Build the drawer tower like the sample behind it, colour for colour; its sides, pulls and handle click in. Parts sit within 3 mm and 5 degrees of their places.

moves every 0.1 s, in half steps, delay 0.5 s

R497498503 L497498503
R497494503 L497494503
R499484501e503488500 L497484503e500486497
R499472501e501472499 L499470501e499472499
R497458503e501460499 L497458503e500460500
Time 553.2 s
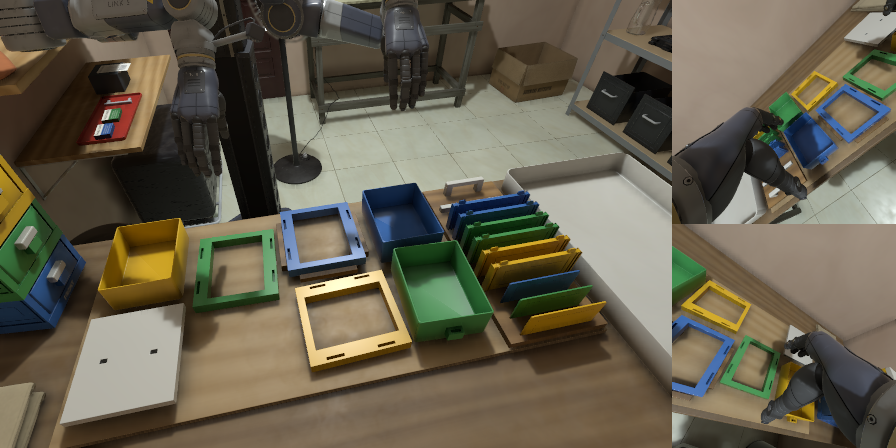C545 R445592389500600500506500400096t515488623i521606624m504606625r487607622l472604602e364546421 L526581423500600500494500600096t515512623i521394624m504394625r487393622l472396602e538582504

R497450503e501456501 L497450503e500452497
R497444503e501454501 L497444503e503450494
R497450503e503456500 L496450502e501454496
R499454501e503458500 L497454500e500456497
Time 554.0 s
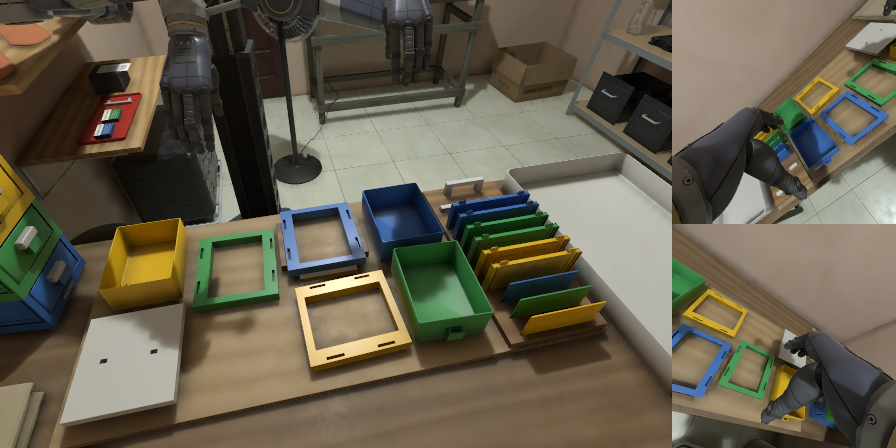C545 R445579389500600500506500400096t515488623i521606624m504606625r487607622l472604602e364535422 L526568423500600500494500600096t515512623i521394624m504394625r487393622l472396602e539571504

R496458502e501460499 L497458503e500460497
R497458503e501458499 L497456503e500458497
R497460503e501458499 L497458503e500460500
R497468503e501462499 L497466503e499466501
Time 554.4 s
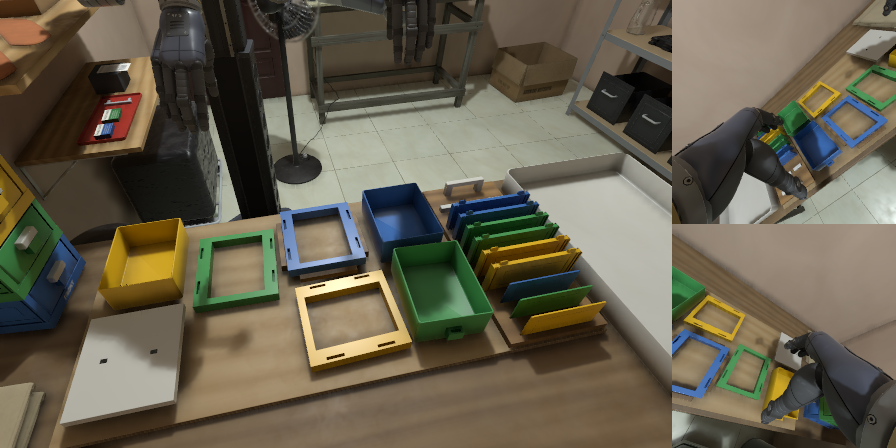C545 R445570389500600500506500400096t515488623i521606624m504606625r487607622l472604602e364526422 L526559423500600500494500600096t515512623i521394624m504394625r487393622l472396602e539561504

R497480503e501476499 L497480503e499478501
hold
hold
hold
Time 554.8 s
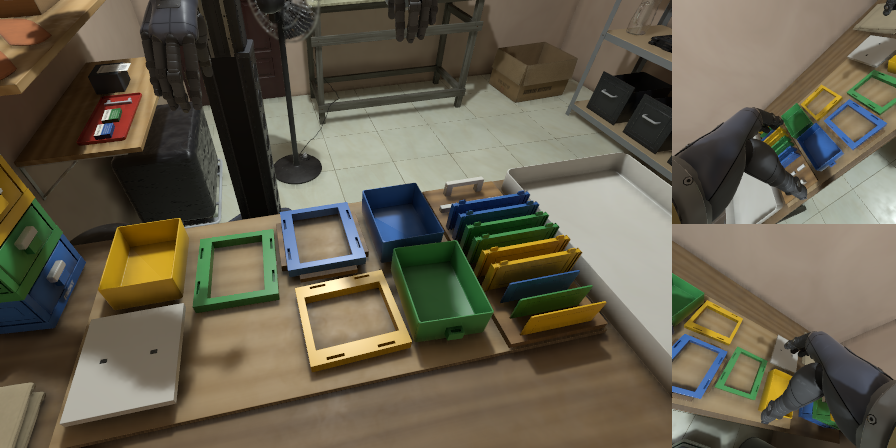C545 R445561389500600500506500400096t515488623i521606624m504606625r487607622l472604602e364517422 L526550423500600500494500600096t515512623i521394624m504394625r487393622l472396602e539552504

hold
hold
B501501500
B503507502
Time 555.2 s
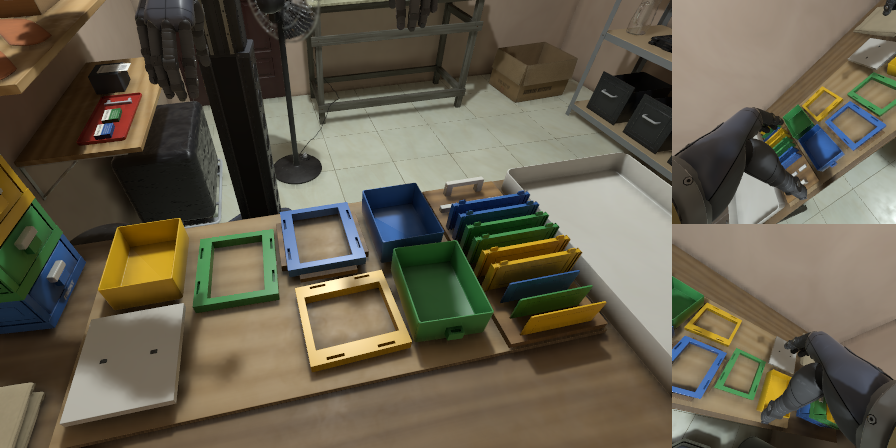C545 R445558389500600500506500400096t515488623i521606624m504606625r487607622l472604602e364511421 L526546423500600500494500600096t515512623i521394624m504394625r487393622l472396602e538547504

B506515504
B510524506
B514533508
B517541510
B519547512
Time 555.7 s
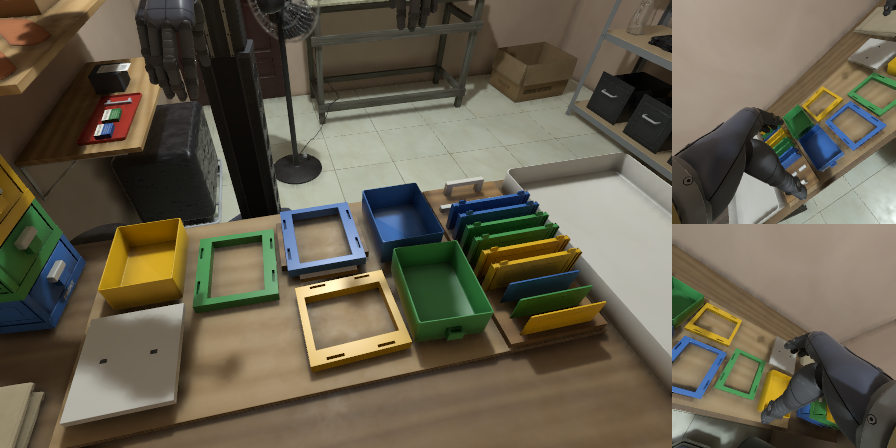C545 R445558389500600500506500400096t515488623i521606624m504606625r487607622l472604602e364512421 L526546423500600500494500600096t515512623i521394624m504394625r487393622l472396602e538547504

B520551513
B522554513
B523557514
B523558515
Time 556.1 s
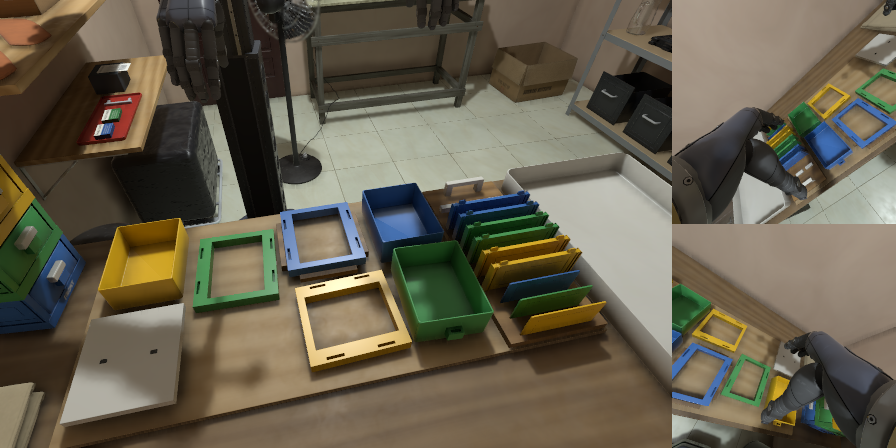C545 R456557386500600500508500400096t515488623i521606624m504606625r487607622l472604602e376512417 L536546422500600500492500600096t515512623i521394624m504394625r487393622l472396602e548547503

B523557514
B522554513
B521551513
B519546512
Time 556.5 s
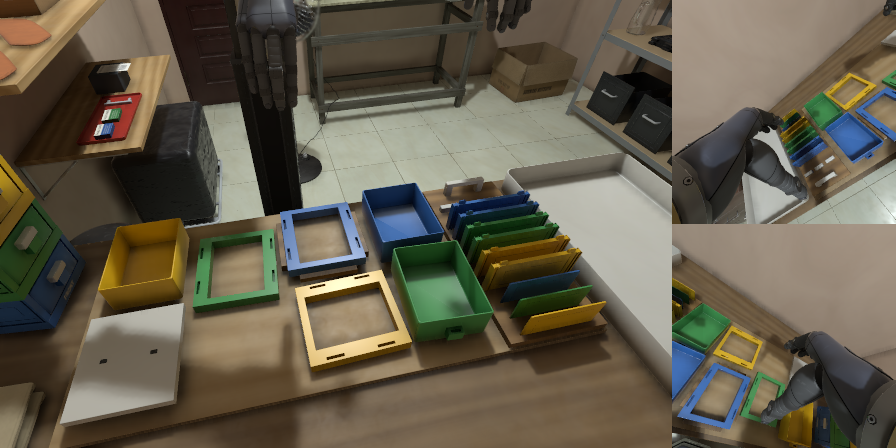C545 R484558381500600500512500401096t515488623i521606624m504606625r487607622l472604602e402512409 L563546419500600500488500599096t515512623i521394624m504394625r487393622l472396602e571547501

B517539510
L493496502 B513532508
B510524506
B506515504
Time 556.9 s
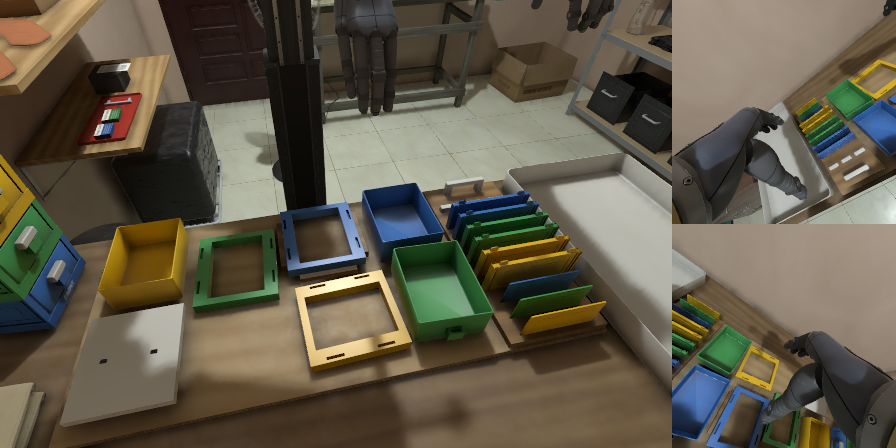C545 R516558376500600500516500401096t515488623i521606624m504606625r487607622l472604602e432512400 L593547417499600500484500599096t515512623i521394624m504394625r487393622l472396602e597547499

B503506502
hold
hold
hold
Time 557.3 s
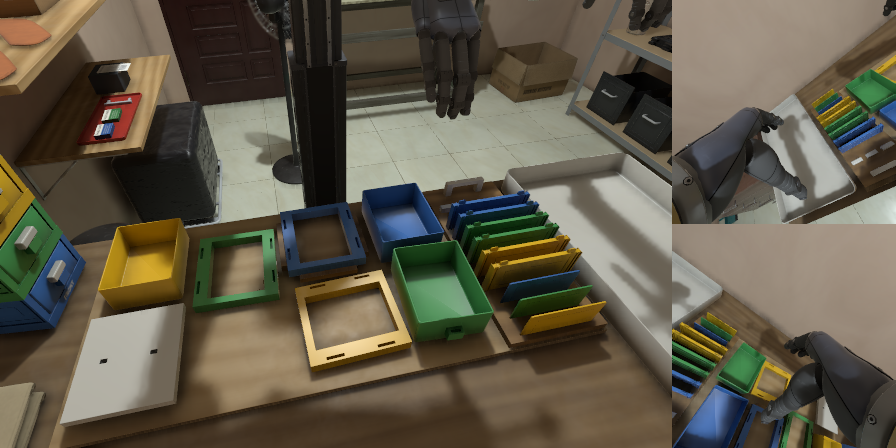C545 R539558373500600500519500402096t515488623i521606624m504606625r487607622l472604602e453511395 L614547417499600500481500598096t515512623i521394624m504394625r487393622l472396602e616547499

hold
hold
hold
hold
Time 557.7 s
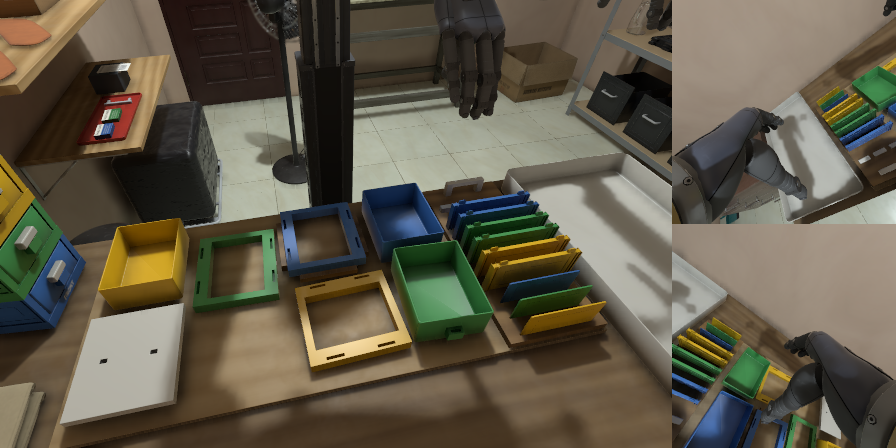C545 R543558372500600500520500402096t515488623i521606624m504606625r487607622l472604602e458511393 L619546417500600500480500598096t515512623i521394624m504394625r487393622l472396602e620547499

R493498502
hold
hold
Lr500501500
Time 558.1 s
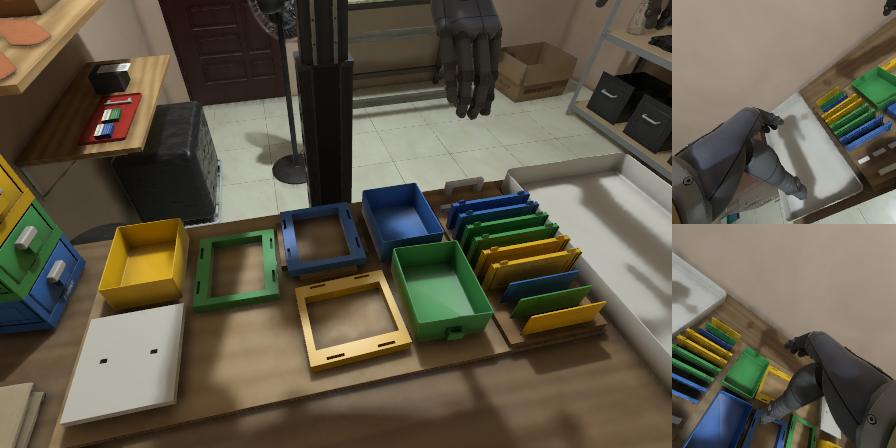C545 R543558372500600500520500402096t515488623i521606624m504606625r487607622l472604602e459512393 L619546417500600500480500598096t515512623i521394624m504394625r487393622l472396602e620547499

Li501500500m501500500r500518501l500505503
Li502500500r501548490l503533506
Li502500500m502500500r502562461l507560489
Lr502544450l507557460
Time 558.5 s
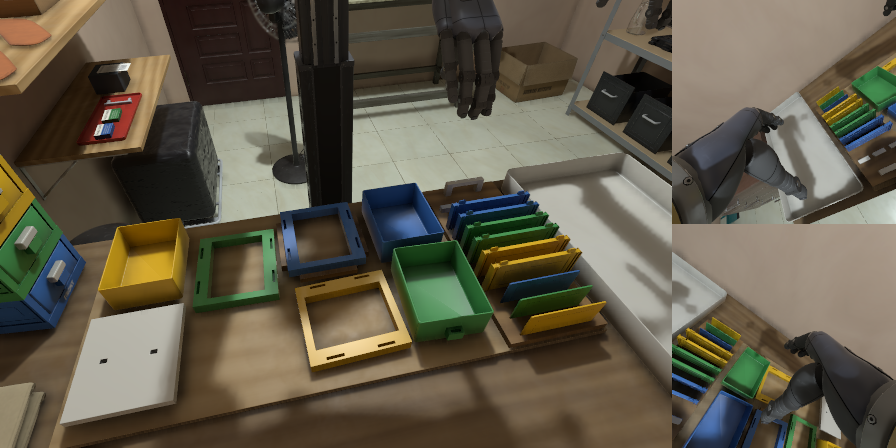C545 R543558372500600500520500402096t515488623i521606624m504606625r487607622l472604602e459512393 L618546417500600500480500598096t515512623i521394624m504394625r487393622l472396602e620547499

Lr501517458l502529455
Ll500505470
Lr501500494l500499489
Lr501500498l501500496
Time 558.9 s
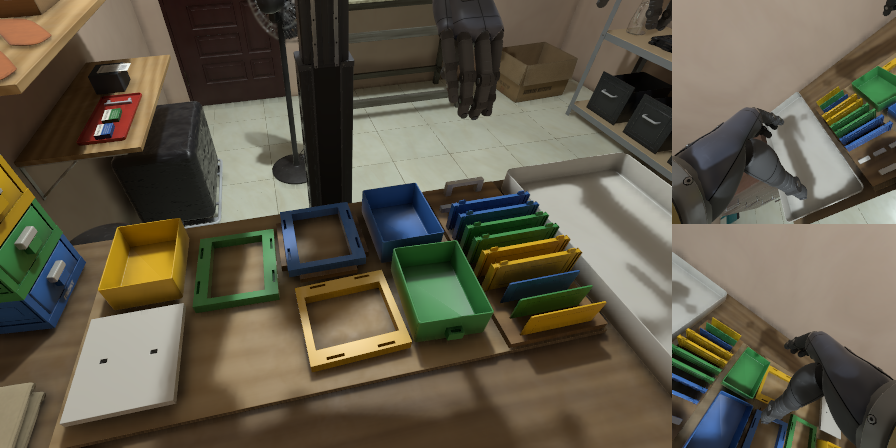C545 R543558372500600500520500402096t515488623i521606624m504606625r487607622l472604602e459512393 L619546417500600500480500598096t515512623i522395624m505394625r488416622l473406607e620547499

Rr500499500 Lr500500498
Ri501500500m501500500r500482501l500495503
Ri502500500r501452490l503467506
Ri502500500m502500500r502438461l507440489
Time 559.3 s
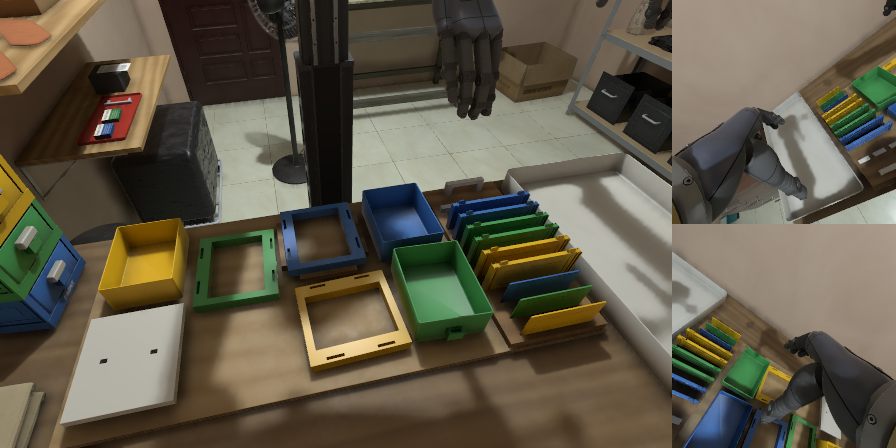C545 R543558372500600500520500402096t515488623i521606624m504606625r487607622l472604602e459512393 L619546417500600500480500598096t515512623i523394624m506394625r489460569l478461564e620547499

Rr502457449l507443460
Rr501483462l502471455
Rr501498481l500496471
Rl500501489
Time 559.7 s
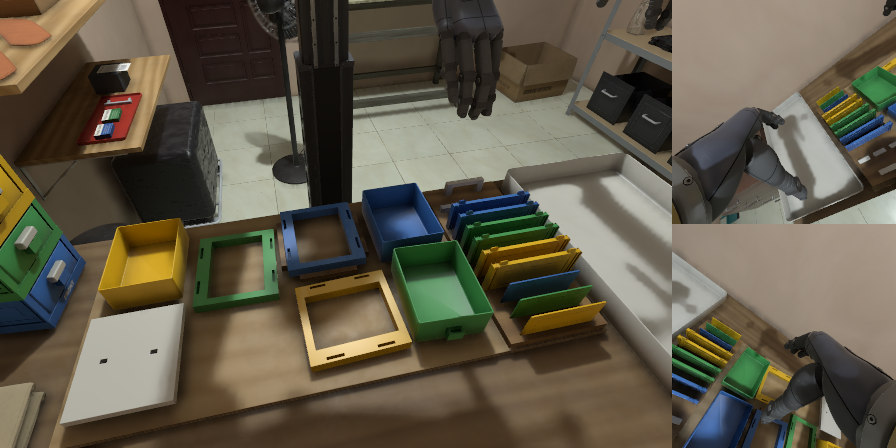C545 R543558372500600500520500402096t515488623i521606624m504606625r487602622l472603603e459512393 L619546417500600500480500598096t515512623i523394624m506394625r490460566l479461560e620547499

R497500503t500503501i500494501m500497500r500500495l501500495 L496500502t500497501i501506501m500503500
R496502507t500511501i500485501m500488500 L493506499t500489501i501515501m500512500
R494508516t500511501i501486501m500488500r500500499l501500499 L486518495497500500500t500488501i500514501m500512500
R488516527t500513500i501489500m500488500 L474536487493500499500t500488500i500511500m500512500
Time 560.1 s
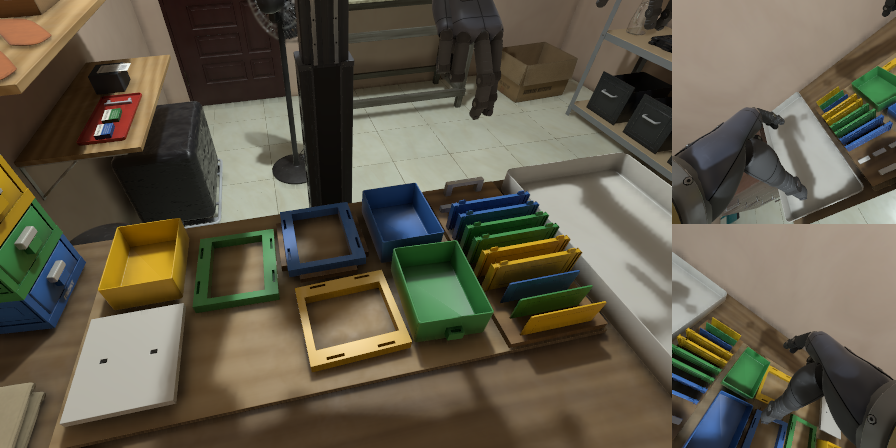C545 R543558372500600500520500402096t515488623i523606624m506606625r489541574l478537571e459512393 L619546417500600500480500598096t515512623i523394624m506394625r490460566l479461560e620547499

R486526539t500511500i500489500m500488500 L464556477490500496500t500489500i500511500m500512500
R482536554497500500500t500512500i500489500m500488500 L454572471487498496500t500487500i500511500m500512500
R478544565t500513500i500489500m500488500e497510497 L446582467486500498500t500487500i500511500m500512500e468572503
R479548570499500499500t500511500i500488500m500488500e500512497 L443584464486500498500t500489500i500512500m500512500
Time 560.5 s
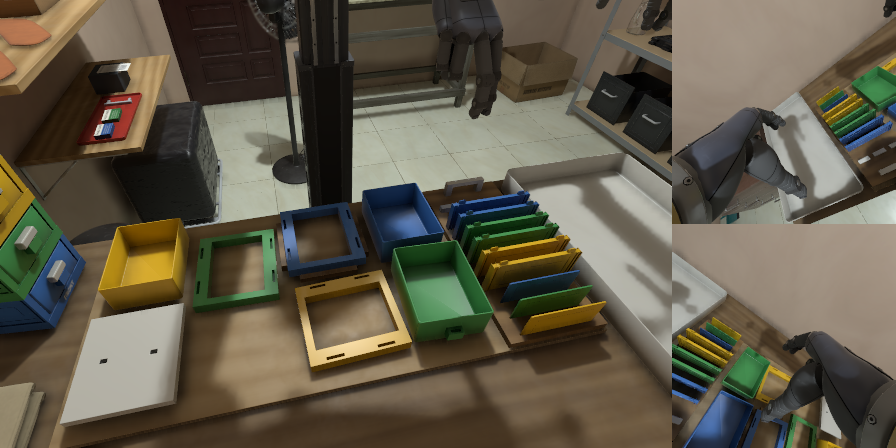C545 R543558373500600500520500402093t515492624i523598626m506602625r490540566l479539560e459512393 L618547416500600500480500598093t515508624i524402626m506398625r490460566l479461560e620548499

R479550573499500499500t500510500i500488500m500488500e510518498 L446584467487500496500t500490500i500512500m500512500
R482552573t500509500i500494500m500489500e515522498 L458582475489500498500t500491500i500513500m500512500
R486552571t500508500i500496500m500495500e524522500 L473576485493500499500t500490500i500506500m500512500
R493556570497500500500t500503500m500497500e535526503 L486556495t500490500i500505500m500505500
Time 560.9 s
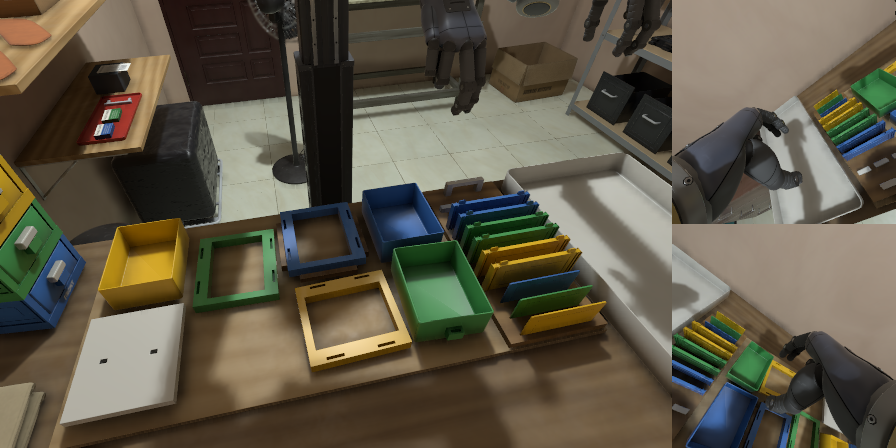C545 R541564381500600499520499402061t515507624i524582626m506585625r490540566l479539560e458514393 L612559411501600493480507598061t515492624i524418626m506415625r490460566l479461560e616559499

R503558568t500503500e551532509 L493534499499500499500t500501500m500501500
R515560563497500500500t500505499i500496499m500496499r500500499l500500499e559534513 L499516501t501490497i499508498m500506498r500500499l500500499
R526562557t500502500i500500499m500499500r500501500l500501500e566536520 L499504501t500498500i500501500m500502500r501500500
R540562548497500500500i500501500r500501500l500501500e566540523 Lt500491498i499504499m500504499
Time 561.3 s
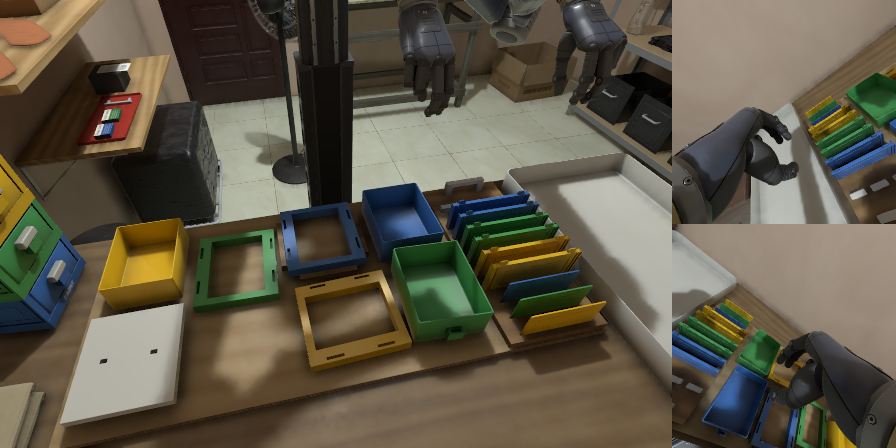C545 R537575396501600498520498402034t515520624i524569626m506571625r490540566l479539560e459517392 L601577403503599484480516597033t515479624i524433626m506430625r490460566l479461560e607575500

R548558542r500500501l500500501e566538529 Lt502481494i499508497m500508497r500499498l501499498
R555556535499500499500e564538534 Lt500501500i500498500m500499500r499500500l500500501
R563552526l500499500e562534539 Lt499507502l500500501
R566552520499498499500r500500499 Li501493502
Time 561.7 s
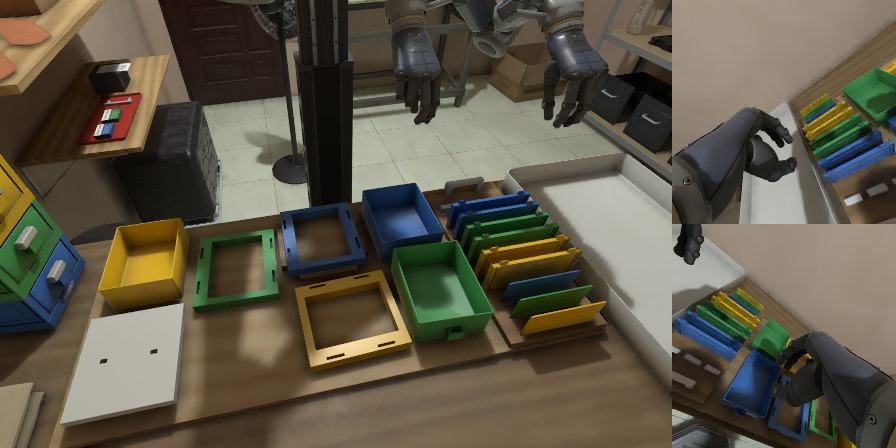C545 R538587410501600496520496402026t515526624i524567626m506567625r490540566l479539560e469524394 L600586402504598483480518596020t515472624i524439625m506436625r490460566l479461560e601581503

R567550519497498497500 Lm500498501r500500501
R566550517 Lt500501501
R564554516499500499500e553532555
R554560515497500500500
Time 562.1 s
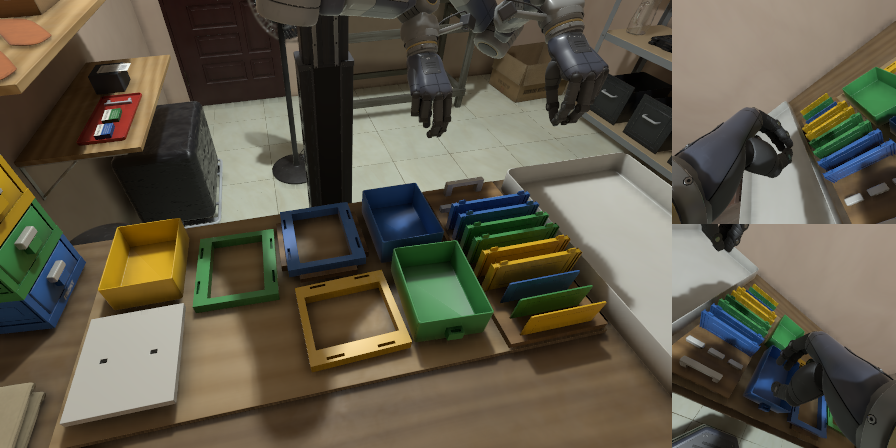C545 R548601419501600494520494402026t515526624i524568625m506567625r490540567l479539560e484532401 L600586402504598483480518596000t517458621i523445623m506443623r490459565l479461558e601582502

R543566512
R527562509
R514554505
R504538501500500497500 L496498502
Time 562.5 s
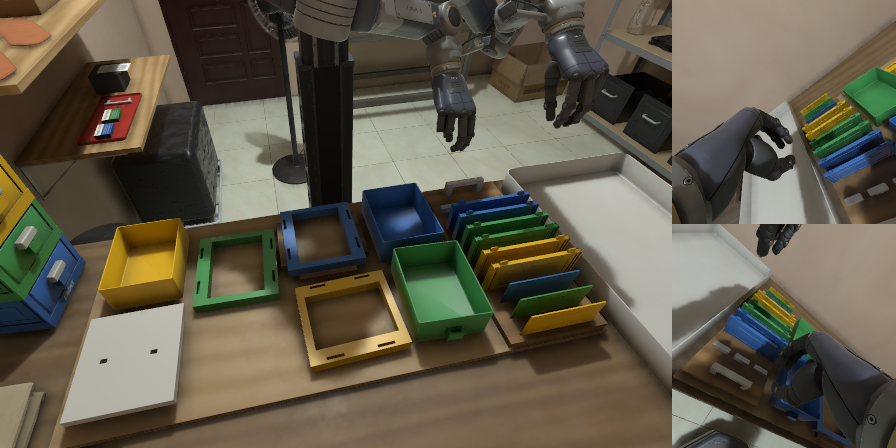C545 R563612423501600493520493402026t515526625i524568625m506567625r490540566l478539560e496540410 L600586402504598483480518596016t515469624i524438625m506438625r490460566l478461560e601582502

R499522501e502510510
R497510503e505500507
hold
hold
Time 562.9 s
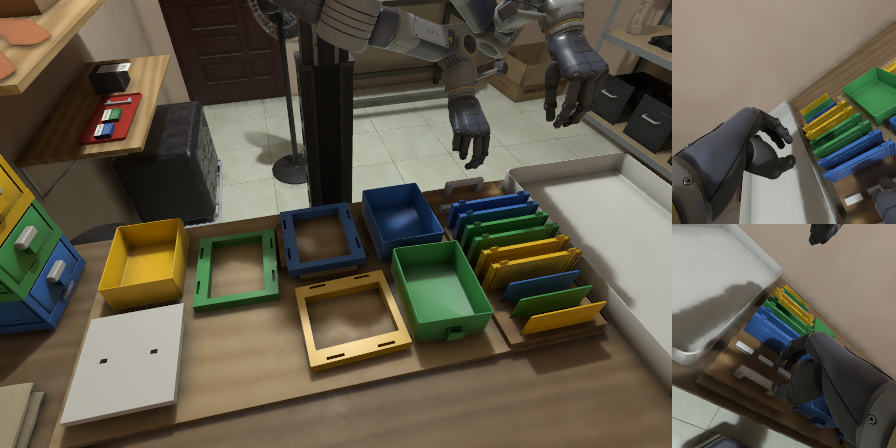C545 R574626425501600492520492402026t515526625i524568625m506567625r490540566l478539560e503548421 L600586402504598483480518596016t515469625i524438625m506438625r490460566l478461560e601582502

hold
hold
hold
L497498503
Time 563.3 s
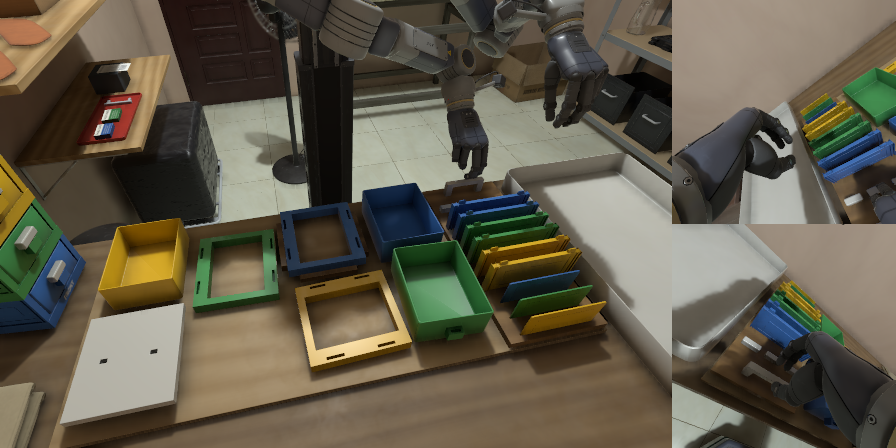C545 R574632425502600492520492402026t515526625i524568625m506567625r490540566l478539560e504551423 L599586402504598483480518596016t515469625i524438625m506438625r490460566l478461560e601581502

R496496502 L496496504
hold
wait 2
R500506503
R501514501
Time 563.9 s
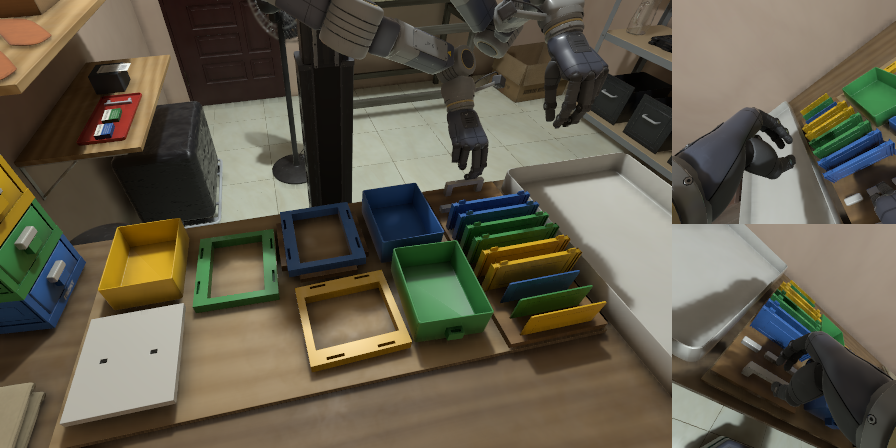C545 R574632425502600492520492402026t515526625i524568625m506567625r490540566l478539560e504551423 L600586402504598483480518596016t515469625i524438625m506438625r490460566l478461560e601581502

R501524501
R499530501
R497528503
R499518501499498499500
R496510502
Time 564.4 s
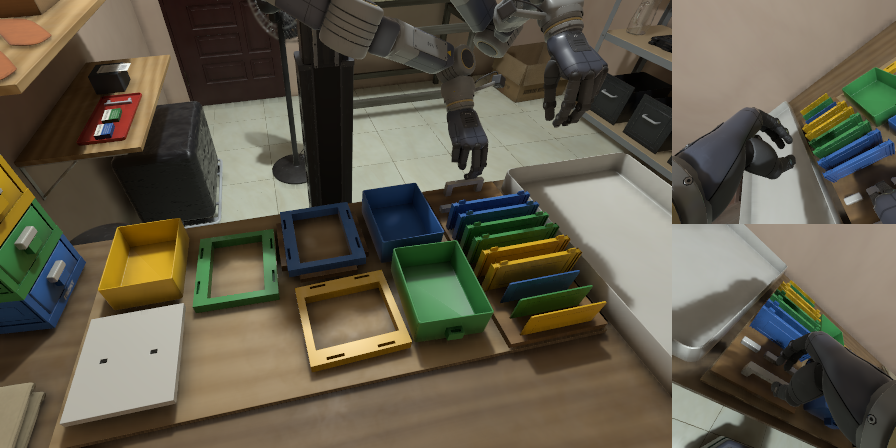C545 R574633425502600492520492402026t515526625i524568625m506567625r490540566l478539560e504551423 L599586403504598483480518596016t515469625i524438625m506438625r490460566l478461560e601581502

hold
R497498500
hold
Rt500505500i500495500m500496500
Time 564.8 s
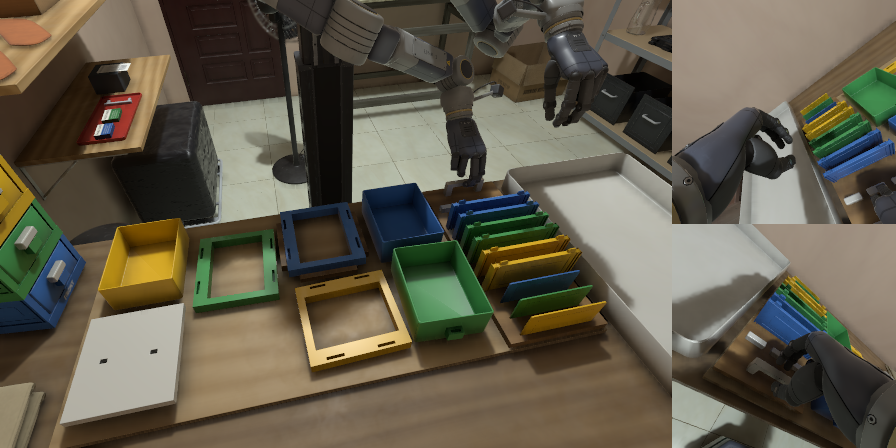C545 R575638425502600492520492402026t515526625i524568625m506567625r490540566l478539560e505555426 L599586403504598483480518596016t515469625i524438625m506438625r490460566l478461560e601581502

Rm500495500
Rt500505500i500494500m500495500
Rt500505500i500494500m500495500
Rt500505500i500494500m500495500
Rt500505500i500494500m500495500
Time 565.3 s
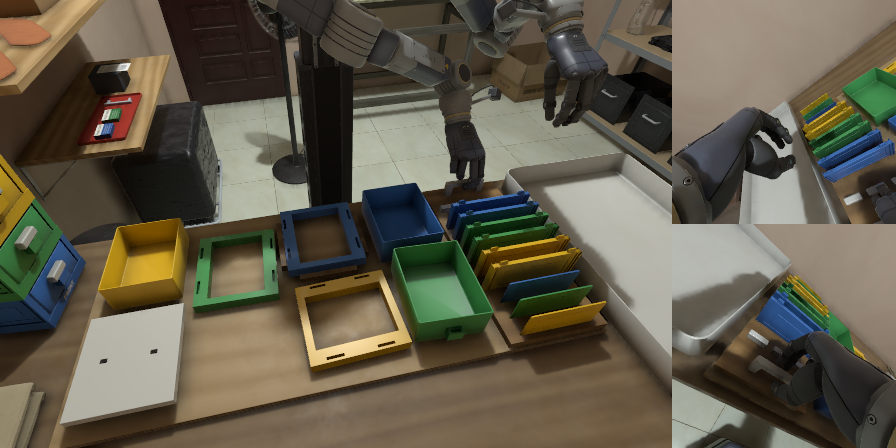C545 R575640425502600491521491403026t515526625i524567626m506567625r490540566l478539560e505556426 L599586403504598483480518596016t515469625i524438625m506438625r490460566l478461560e601581502

Rt500502499i500498499m500499499
Rt501511497i499495498m500496498r500500499l501501499
Rt502519493i498491496m500492496r500500497l501500497
Rt502524491i497489496m500490495l501500497
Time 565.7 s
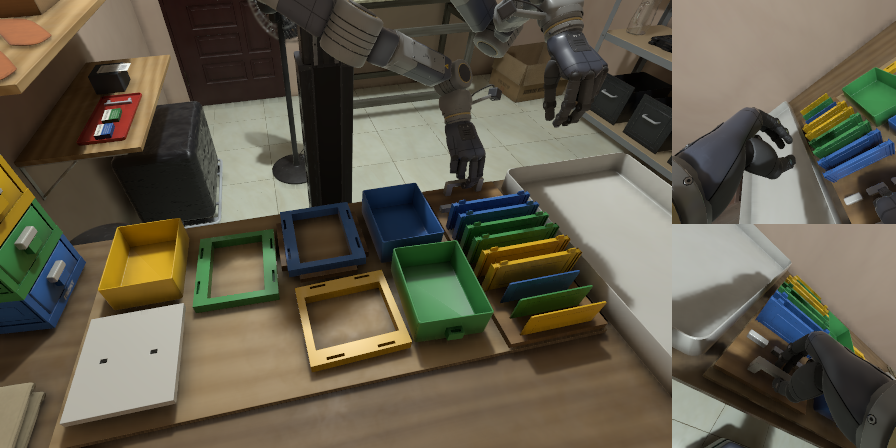C545 R575640425502600491521491403013t515533625i524560626m506560626r490540566l478539560e505556426 L599586403504598483480518596016t515469625i524438625m506438625r490460566l478461560e601581502

R499496501r500500497l501500497
R499486501i498487495m499489495r500500497l501500497
R497472503
R496452502r500500497l500500498e502470486
